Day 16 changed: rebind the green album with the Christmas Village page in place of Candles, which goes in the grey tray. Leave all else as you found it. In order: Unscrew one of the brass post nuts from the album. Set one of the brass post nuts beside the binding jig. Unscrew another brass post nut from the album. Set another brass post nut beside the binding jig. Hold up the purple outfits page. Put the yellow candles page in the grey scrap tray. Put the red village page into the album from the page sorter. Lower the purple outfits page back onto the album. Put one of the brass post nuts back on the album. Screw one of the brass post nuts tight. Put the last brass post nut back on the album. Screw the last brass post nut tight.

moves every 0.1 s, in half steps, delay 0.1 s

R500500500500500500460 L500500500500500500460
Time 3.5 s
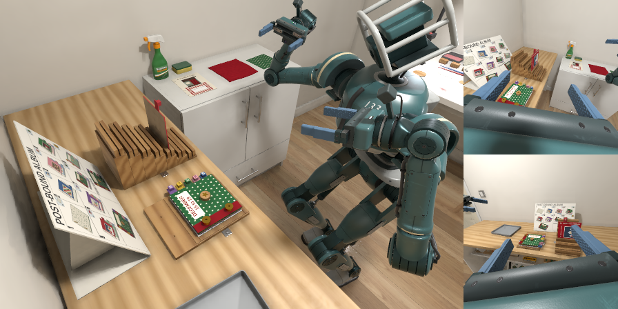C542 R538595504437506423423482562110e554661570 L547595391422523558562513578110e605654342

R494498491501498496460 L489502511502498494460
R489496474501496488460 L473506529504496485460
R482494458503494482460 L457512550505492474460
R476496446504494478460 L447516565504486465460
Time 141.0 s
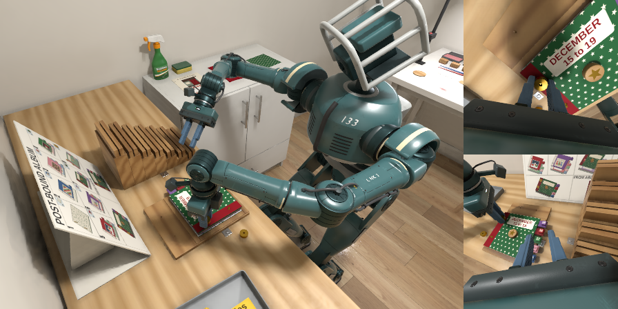C542 R466650431464557426410500544028e502637542 L485675378500600500544500590024e556630358

L500500500500620500500
L500500500500620500500
L500500500500618500500
L500500500502620501500
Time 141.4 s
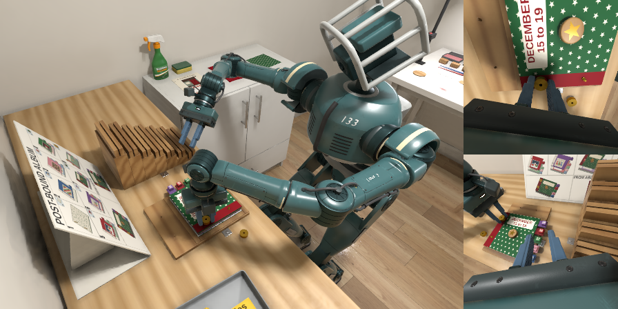C542 R466650431464557426410500544028e502637542 L485675378500600500597500524024e556629358

L500500500502620501500
L500498500502618501500
L500498500500620500500
L500498500500622500500
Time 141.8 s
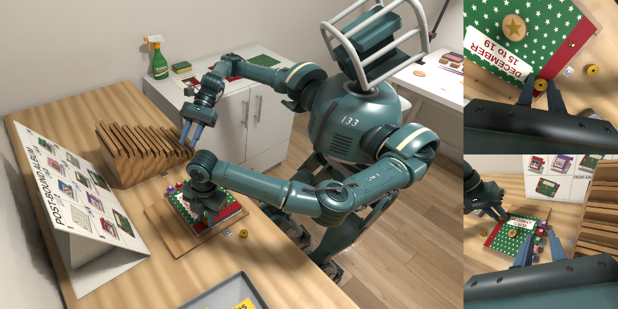C542 R466650431464557426410500544028e502637542 L485675378500600500581500441024e557629358

L500498500502620501500
L500498500502612501510
L500498500500570500509
L500500500500530500500
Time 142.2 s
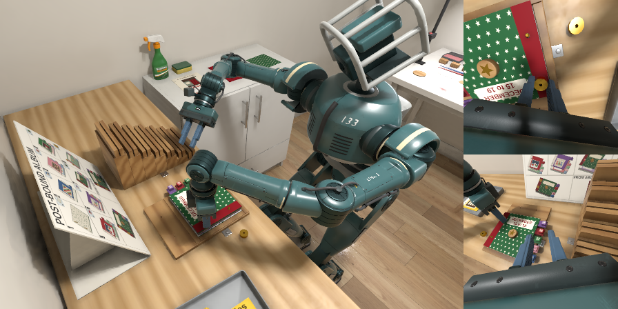C542 R466650431464557426410500544028e502637542 L485675378500600500508500400026e557629358

hold
hold
hold
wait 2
L500500500500450500500
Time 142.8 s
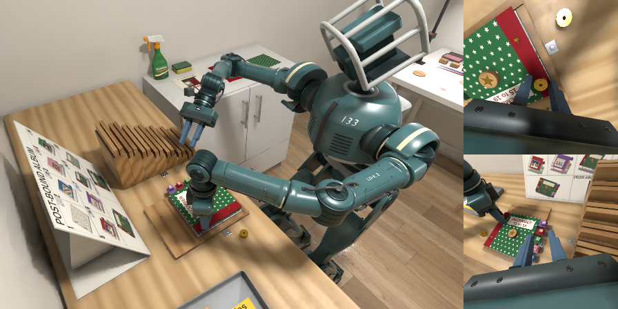C542 R466650431464557426410500544028e502637542 L485675378500600500494500400033e557629358

L500500500500402500500
L500500500498382499500
L500500500498382499500
L500500500498380499500
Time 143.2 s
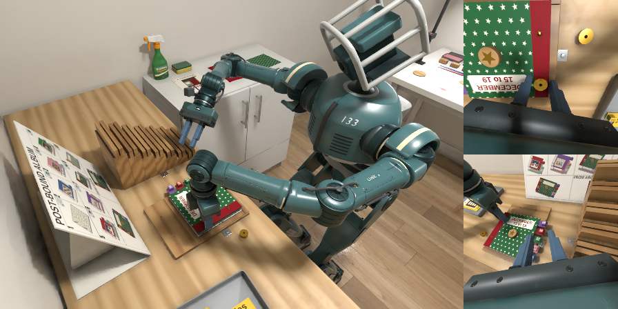C542 R466650431464557426410500544028e502637542 L485675378500600500549500413033e557629358

L500500500500378500500
L500500500500380500500
L500500500500380500500e498506499
L500500500498382499500
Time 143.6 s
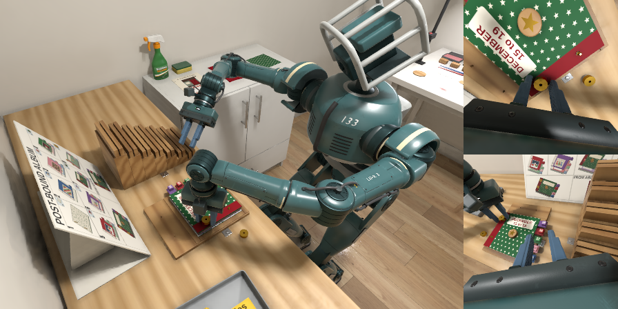C542 R466650431464557426410500544028e502637542 L485675378500600500598500483033e557629358

L502500501498382499500
L500500500500382500500
L500500500500380500500
L500500500500380500500
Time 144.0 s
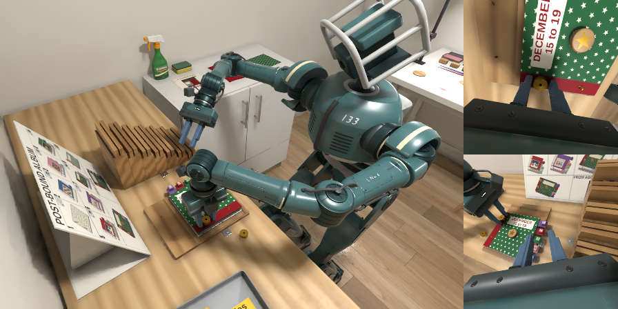C542 R466650431464557426410500544028e502636542 L485675378500600500577500564033e556630358

L500500500498380499500
L500500500498380499500
L500500500500382500500
L500500500500382500500
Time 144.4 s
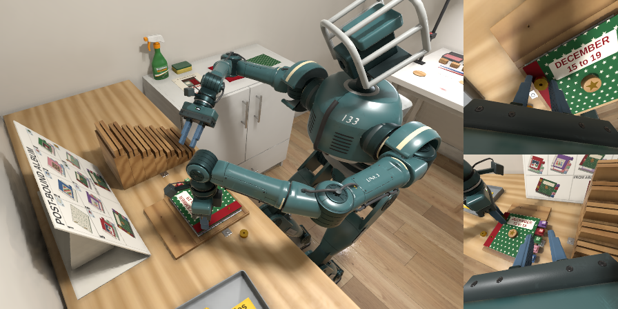C542 R466650431464557426410500544028e502636542 L485675378500600500498500600033e556630358

L500500500498380499500
L500500500498380499500
L500500500498380499500
L500500500500380500500
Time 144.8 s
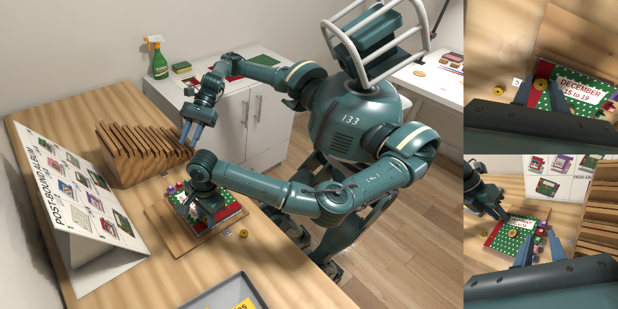C542 R466650431464557426410500544028e502636542 L485675378500600500423500563033e556630358

L500500500500382500500
L500500500500380500500
L500500500498380499500e496512505
L500500500500380497500
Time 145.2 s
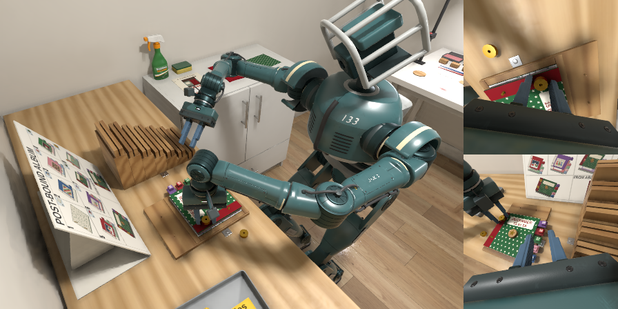C542 R466650431464557426410500544028e502636542 L485675378500600500402500481033e557631358

L500500500501388498488
L500498500500428500500
L500500500500472500500
hold
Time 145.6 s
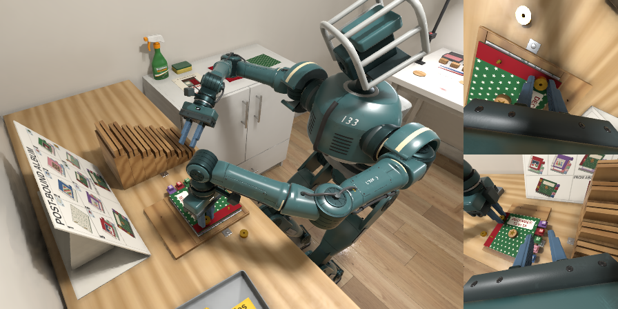C542 R466650431464557426410500544028e502637542 L485675378500600500441500419025e556632358

L500502500500500500500
L500502500500500500495
hold
L500502500500508500500
L500502500500548500500
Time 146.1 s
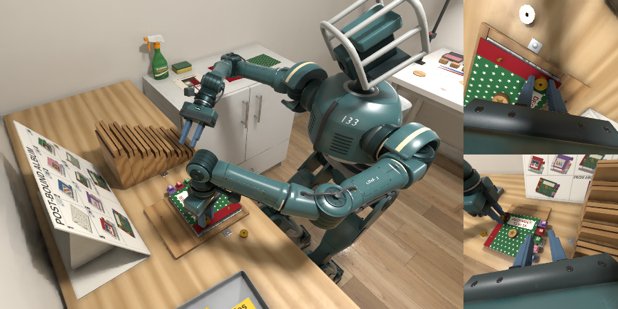C542 R466650431464557426410500544028e502637542 L485675378500600500442500418024e556632358

L500502500500594500500
L500502500500616500500
L500502500502620501500
L500502500502620501500
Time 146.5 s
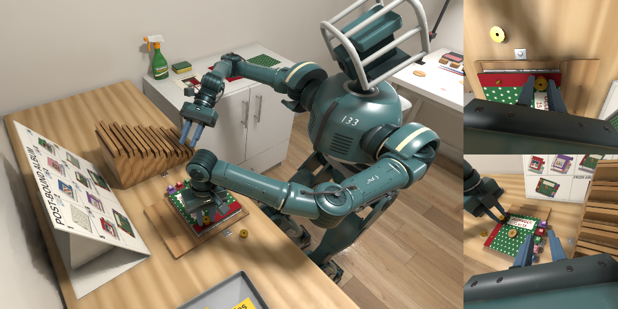C542 R466650431464557426410500544028e502637542 L485675378500600500404500472024e556632358

L500502500502618501500
L500500500500620500500
L500500500500620500500
L500500500502620501500
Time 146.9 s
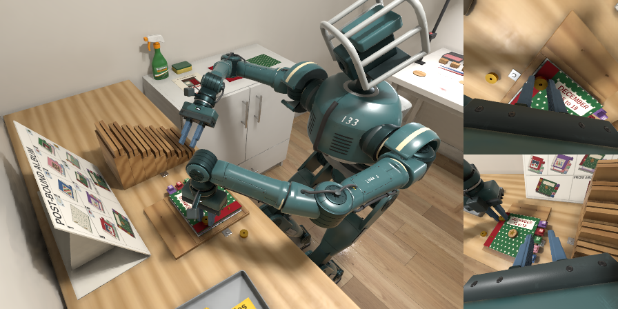C542 R466650431464557426410500544028e502637542 L485675378501600500417501555024e556631358

L500500500502620501500
L500500500502620501500
L500500500502620501500
L500500500502620501500
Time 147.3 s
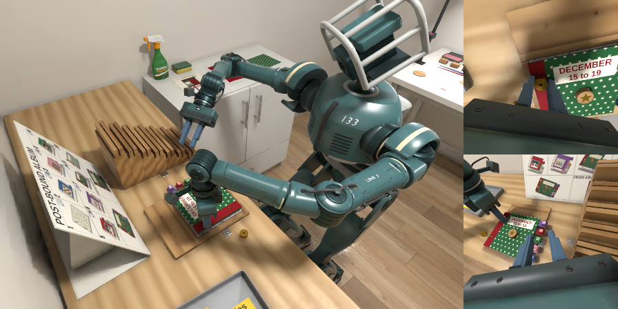C542 R466650431464557426410500544028e502637542 L485675378501600500490500599024e556630358

L500500500502620501500
L500500500502620501500
L500500500502620501500
L500500500502618501500
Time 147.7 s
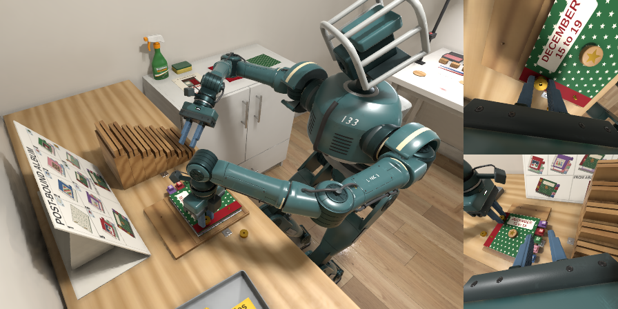C542 R466650431464557426410500544028e502637542 L485675378500600500570500571024e556630358

L500500500500618500500
L500500500500620500500
L500500500500620500500
L500500500502620501500
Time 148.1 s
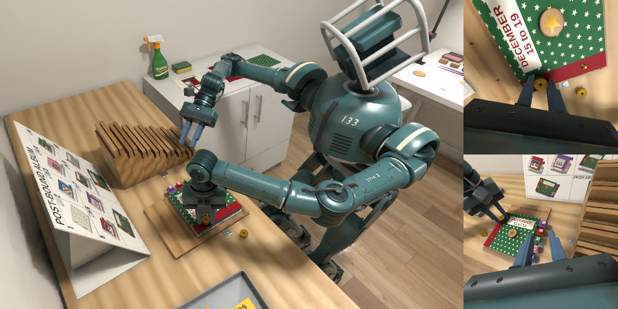C542 R466650431464557426410500544028e502637542 L485675378500600500600500492024e557630358

L500500500502620501500
L500500500500620500500
L500500500500620500500
L500500500500620500500
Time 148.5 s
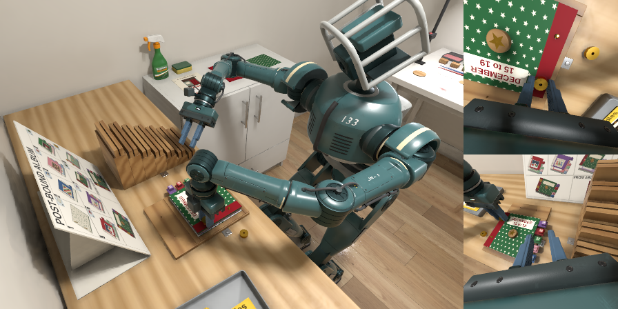C542 R466650431464557426410500544028e502637542 L485675378500600500557500418024e557629358

L500500500502612501510
L500500500502572501509
L500500500500528500500
hold
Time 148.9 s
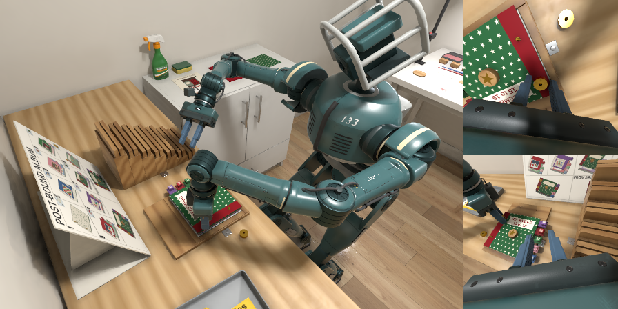C542 R466650431464557426410500544028e502637542 L485675378500600500496500400033e557629358

hold
L500500500500500500500
hold
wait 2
L500500500500450500500
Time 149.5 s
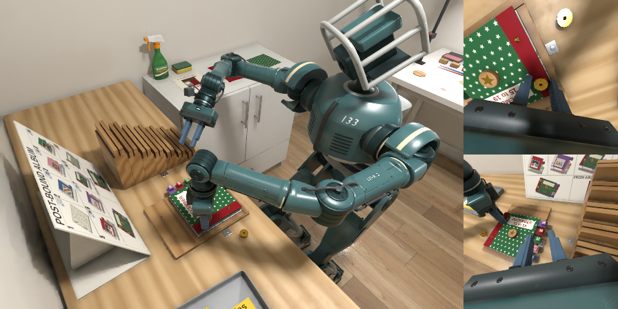C542 R466650431464557426410500544028e502637542 L485675378500600500495500400033e556629358

L500500500500402500500
L500500500500382500500
L500500500498382499500
L500500500498380499500
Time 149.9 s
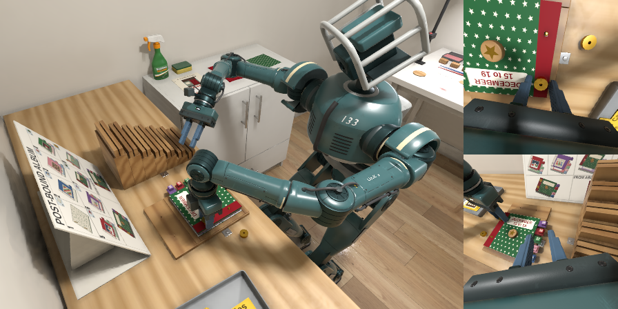C542 R466650431464557426410500544028e502637542 L485675378500600500559500419033e557629358

L500500500500380500500
L501500498500380500500
L501500498500380500500
L500500500500382500500
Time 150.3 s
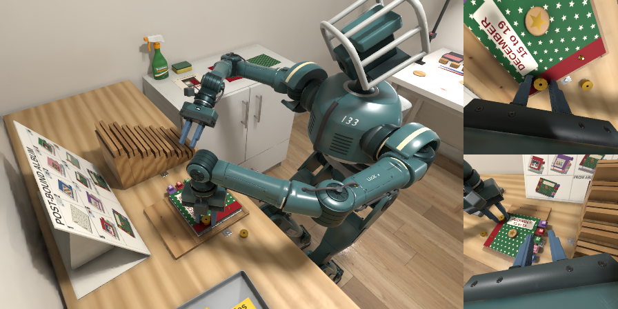C542 R466650431464557426410500544028e502637542 L485675377500600500600500494033e557629358

L499500502500382500500
L500502500500382500500e497508500
L500502500498380499500
L500502500498380499500
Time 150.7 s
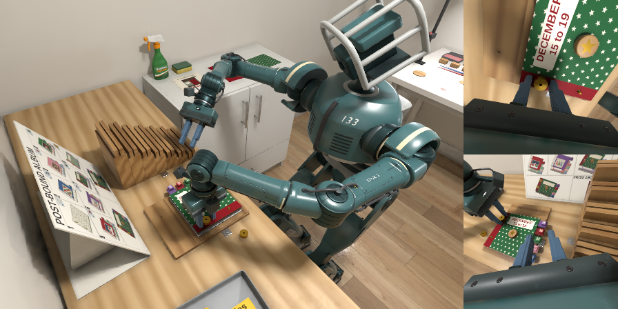C542 R466650431464557426410500544028e502637542 L485675378500600500569500572033e557630358

L499498502500380500500
L500498500500380500500
L501500498500382500500
L500502500500382500500
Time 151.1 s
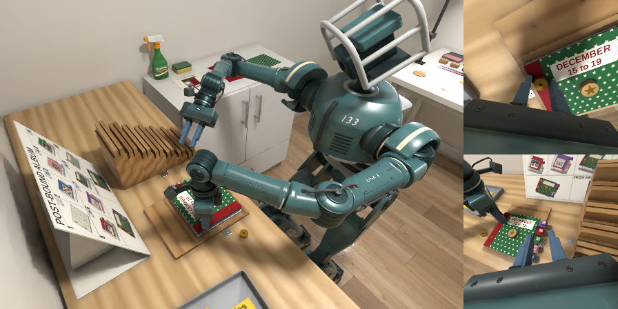C542 R466650431464557426410500544028e502637542 L485675378500600500488500599033e556630358

L500500500498382499500
L500500500498380499500
L500500500500380500500
L500500500500380500500
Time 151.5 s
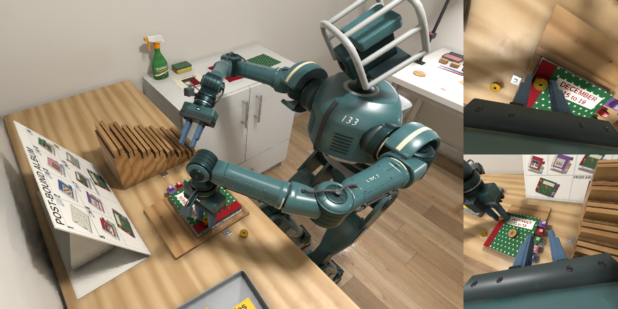C542 R466650431464557426410500544028e502637542 L485675378500600500416500555033e556631358

L500500500500380500500
L500500500498382499500
L500502500501380498500
L500502500501380498500
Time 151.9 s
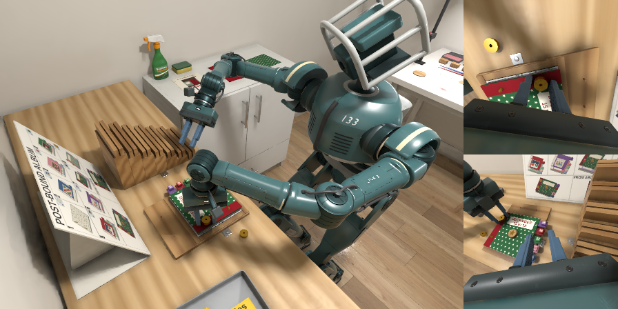C542 R466650431464557426410500544028e502637542 L485675378500600499405500470033e556631358

L500500500500388500483
L500500500498428499500
L500500500500472500500
hold
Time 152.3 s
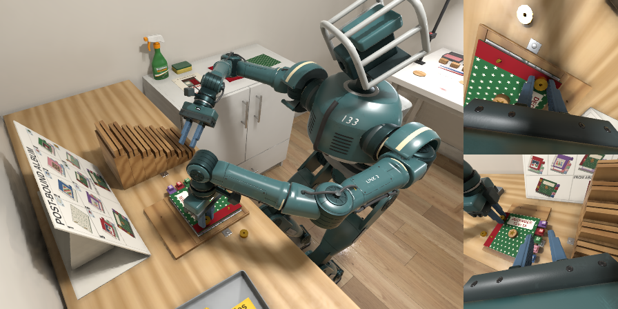C542 R466650431464557426410500544028e502637542 L485676378500600500442500419024e556631358

L500500500500500500500
hold
L500500500500500500490
L500500500500508500500
L500500500500548500500
L500500500500594500500
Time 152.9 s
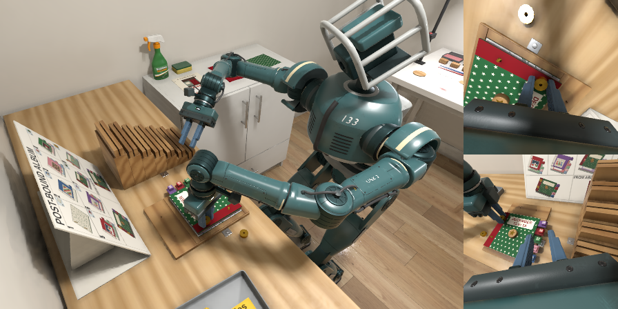C542 R466650431464557426410500544028e502637542 L485676378500600500441500419023e556631358

L500500500500616500500
L500500500502620501500
L500500500502620501500
L500500500500618500500
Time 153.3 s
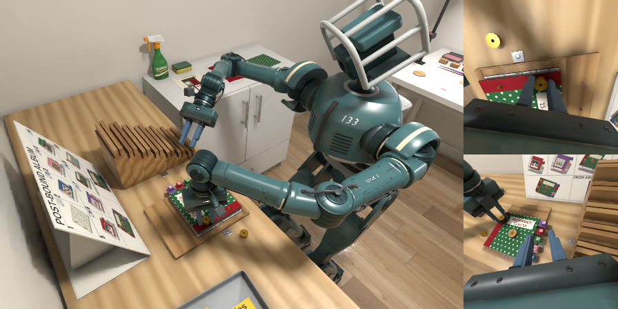C542 R466650431464557426410500544028e502637542 L485676378500600500401500483023e556631358

L500500500500618500500
L500500500502620501500
L500500500502620501500
L500500500502620501500
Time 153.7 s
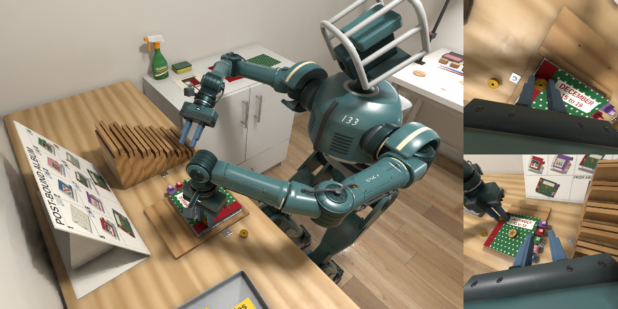C542 R466650431464557426410500544028e502637542 L485676378500600500424500565023e556630358

L500500500502620501500
L500500500502622501500
L500500500502620501500
L500500500502618501500
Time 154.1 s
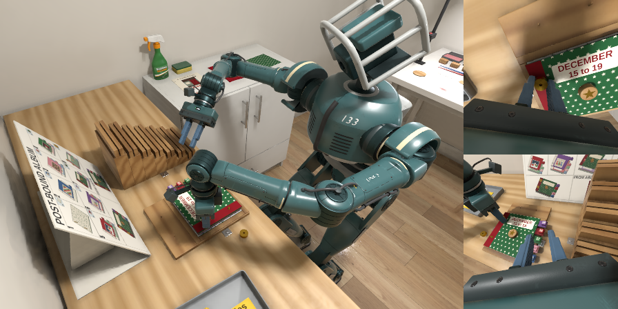C542 R466650431464557426410500544028e502637542 L485676378500600499502501600023e556630358

L500500500502622501500
L500500500502620501500
L500500500502620501500
L500500500500614500500
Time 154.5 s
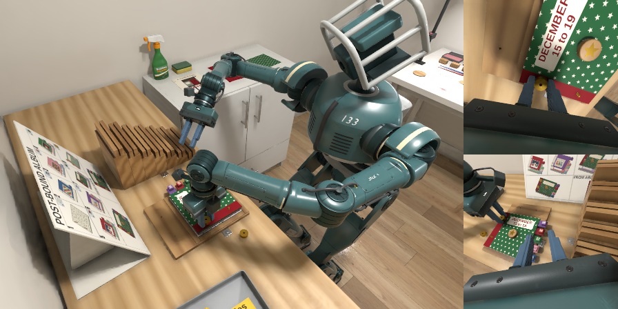C542 R466650431464557426410500544028e502637542 L485676378500600500578500562023e557629358

L500500500500588500500
L500500500500560500500
L500500500500544500500
L500500500500540500500
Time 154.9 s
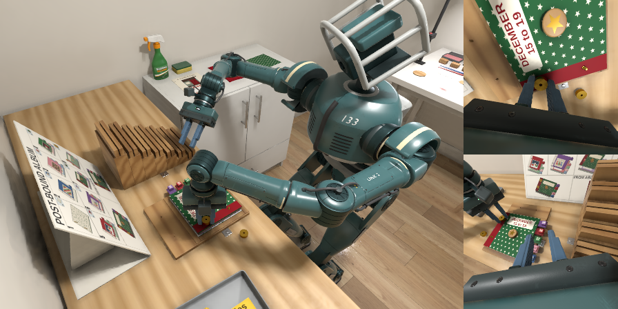C542 R466650431464557426410500544028e502637542 L485676378500600500600500502023e557629358

L500500500500540500500
L500500500500540500500
L500500500500490500500
hold
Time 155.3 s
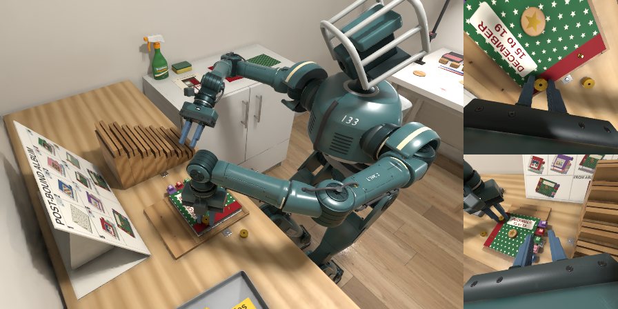C542 R466650431464557426410500544028e502637542 L485676378500600500596500474023e557629358

hold
hold
hold
L500500500500498500513
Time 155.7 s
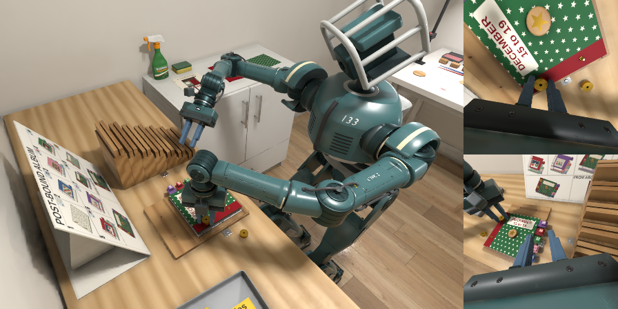C542 R466650431464557426410500544028e502637542 L485676378500600500599500484023e557629358

hold
hold
hold
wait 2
L503472500500496500500
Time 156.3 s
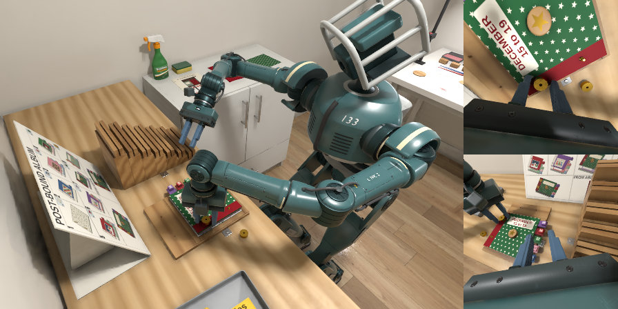C542 R466650431464557426410500544028e502637542 L485676378500600500599500485036e557629358

L508450499500484500500
L526462495500450500500
L544492491500414500500
L554508489500396500500
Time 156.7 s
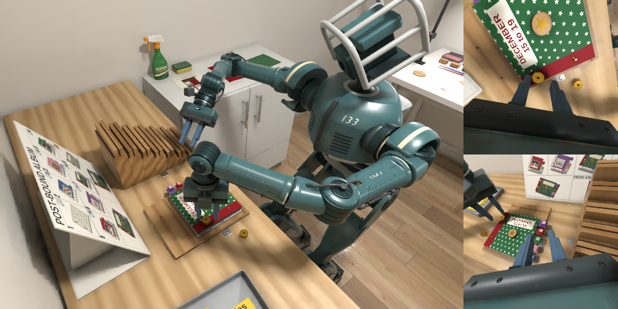C542 R466650431464557426410500544028e502637542 L487669377500600500600500502036e558626356

L556512490500392500500
L554514491501390498500
L553514490501390498500
L556514490501390498500
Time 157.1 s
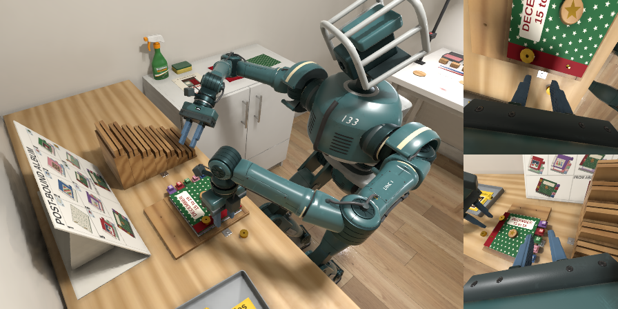C542 R466650431464557426410500544028e502637542 L499671375499600500570501571036e567628345

L553514490500396500500
L543512493500414500500
L531508496501436498500
L515504497501466498500
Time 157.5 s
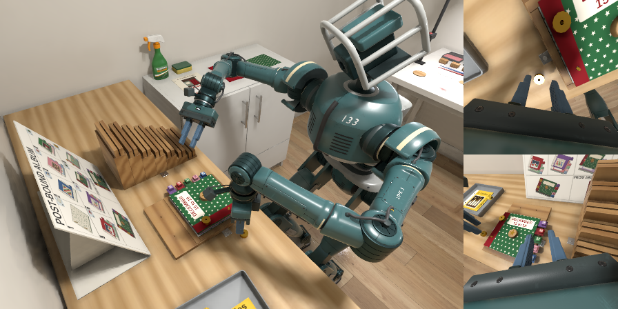C542 R466650431464557426410500544028e502637542 L510674373499600500504500600036e575630337

hold
L500500500
hold
hold
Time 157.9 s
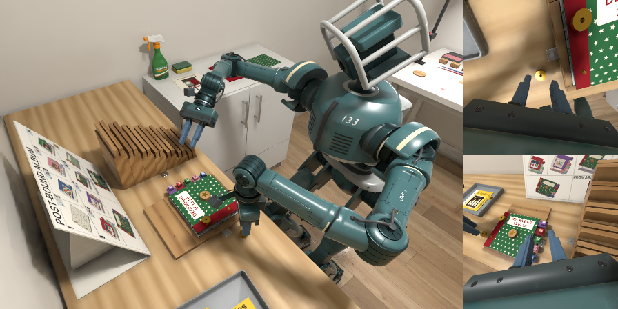C542 R466650431464557426410500544028e502637542 L512675373500600500489500599036e577631336

hold
L499516502
L497534500
L497540500
L498534499
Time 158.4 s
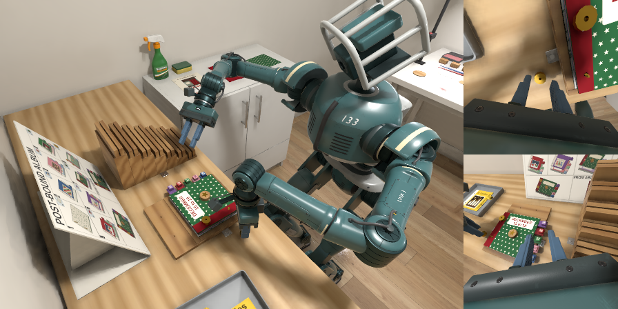C542 R466650431464557426410500544028e502637542 L511679373500600500489500599036e576632336

L498526499
L500522500
hold
hold
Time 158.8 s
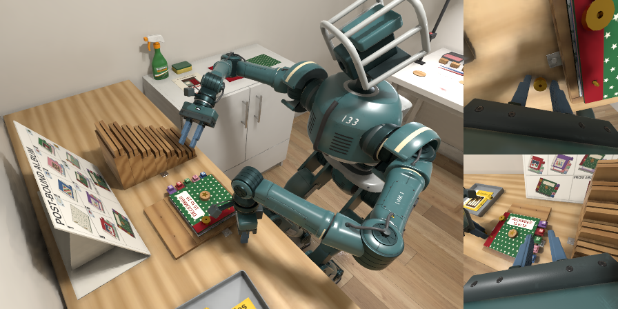C542 R466650431464557426410500544028e502637542 L511685373500600500489500599036e576635336

hold
L500500500500500500485
hold
hold
hold
